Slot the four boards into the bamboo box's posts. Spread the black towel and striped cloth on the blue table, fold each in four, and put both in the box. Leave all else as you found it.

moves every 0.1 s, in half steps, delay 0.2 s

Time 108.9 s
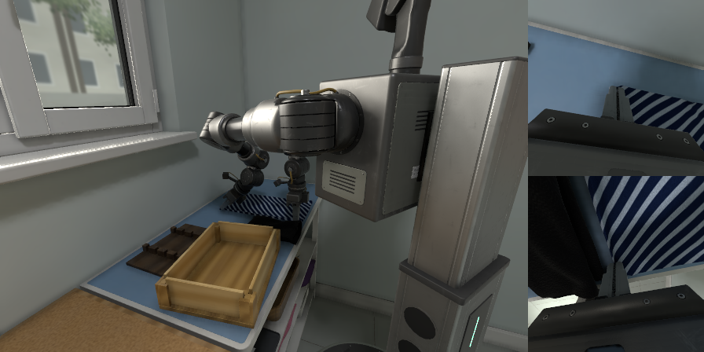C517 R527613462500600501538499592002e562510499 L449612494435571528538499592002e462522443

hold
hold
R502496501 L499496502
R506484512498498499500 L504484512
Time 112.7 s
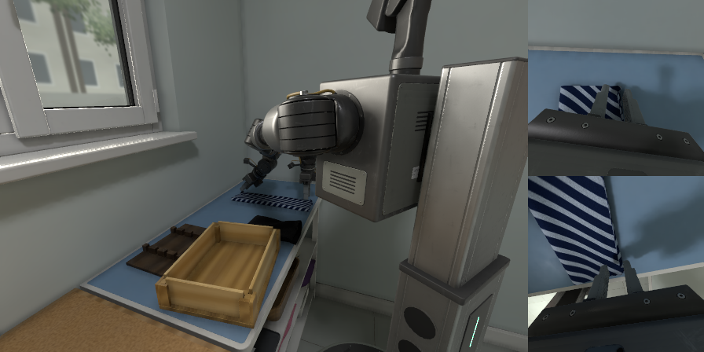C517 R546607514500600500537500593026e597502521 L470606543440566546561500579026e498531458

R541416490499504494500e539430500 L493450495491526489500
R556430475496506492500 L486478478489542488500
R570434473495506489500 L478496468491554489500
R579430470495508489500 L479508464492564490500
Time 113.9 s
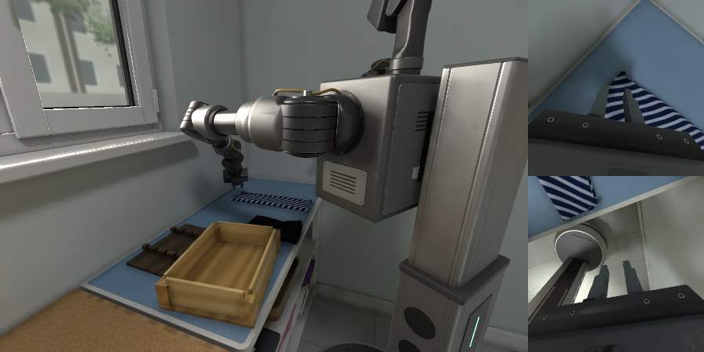C517 R577572505512599494546500589026e623475520 L462602527511578562599494489026e448515431

L493506478498528496500e489516485
L498502489499512497500
hold
L500500500
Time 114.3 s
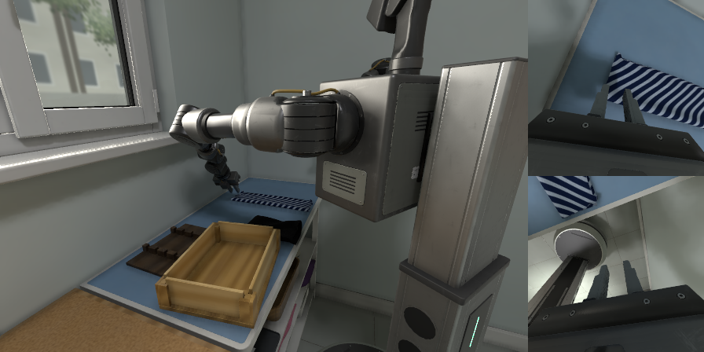C517 R578572505512599494546500589026e623475520 L461603522527578556594491468026e445517428

hold
L501504506500500500516
L507510525
L515520545
L521532561
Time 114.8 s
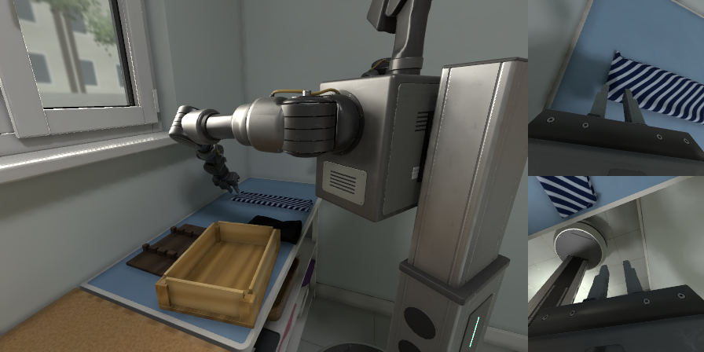C517 R577572504512599494546500589026e623475520 L461604524527578556594490468038e446518429

L520538560
L513540541
L505534521
L499522504
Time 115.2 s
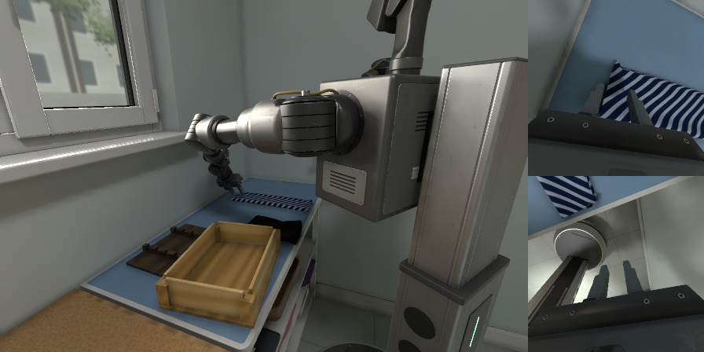C517 R578572505512599494546500589026e623475520 L465611534528578556594490468042e457527439

hold
hold
hold
L500506500497500501460
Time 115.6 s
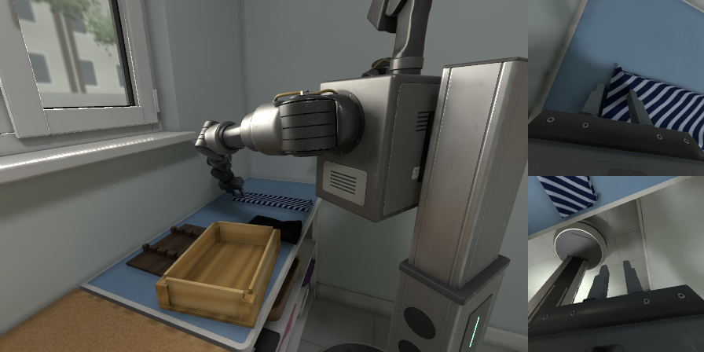C517 R578572504512599494546500589026e623475520 L465613535527578557594491468042e459529439

L500506500498500499460
hold
hold
hold
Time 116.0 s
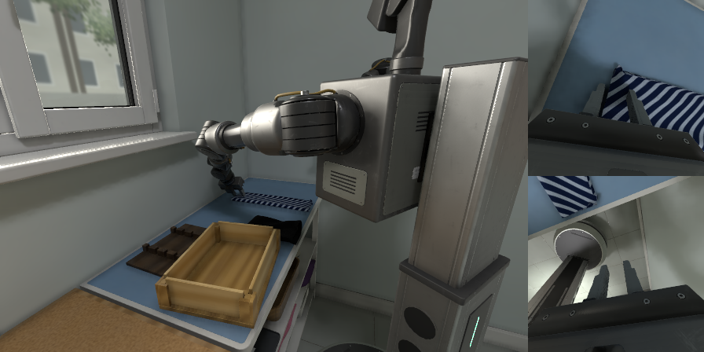C517 R578572504512599494546500589026e623475520 L464613535527578557594491468026e459529440

hold
hold
hold
hold
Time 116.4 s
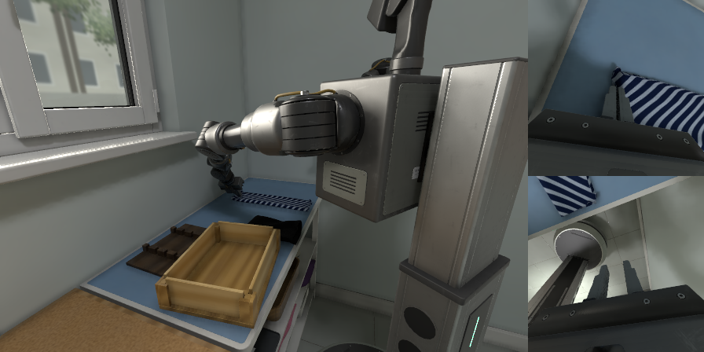C517 R578572504512599494546500589026e623475520 L464613535528578556594490468003e459529440

hold
L501500498
L507486497
L515468493499500502500
L531450487498502503500
L546444479
